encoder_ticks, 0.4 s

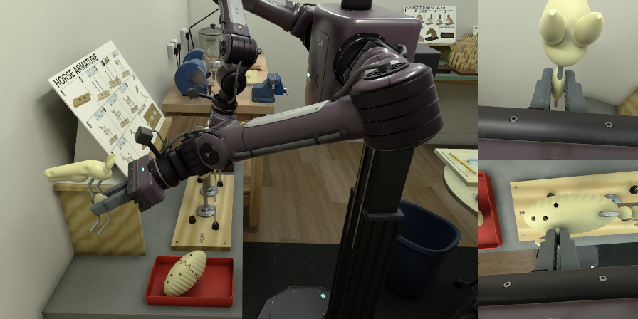R joints 114 9 -113 115 -68 -1 18, 406 2 227, 26 -2 -97, -7 -100 0, 4. L joints 121 72 -144 117 -7 -46 -67, 612 352 294, 89 17 -41, 19 -98 0, 14. Torso joints 894. Base. Camera 390 921 705, -6 -87 -49, -100 6 2
3346,2148,762,3362,1277,2037,2257,4,3428,2872,404,3376,1967,1529,1289,14,894,0,0,2048

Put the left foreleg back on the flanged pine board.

3345,2148,762,3363,1277,2036,2258,24,3428,2873,404,3376,1968,1528,1288,0,894,0,0,2048
